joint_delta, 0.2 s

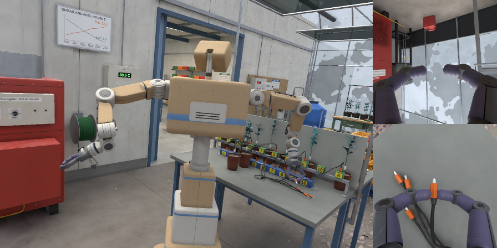R joints -1 91 -65 96 -54 -2 6, -40 -579 80, -50 1 -87, 4 100 -1, 7, tips 0 -13 129, 0 10 131. L joints -66 64 -72 88 73 -66 65, -276 679 170, -18 84 -50, -98 -21 0, 25, tips 0 21 130, 0 -20 131. Torso joints 637. Base. Camera -1376 177 625, 98 -6 -18, -4 -100 9

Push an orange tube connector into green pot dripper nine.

R530597479549610569547493t500520485i500469472 L500500500500499500501499t500500500i500499500 B500500500
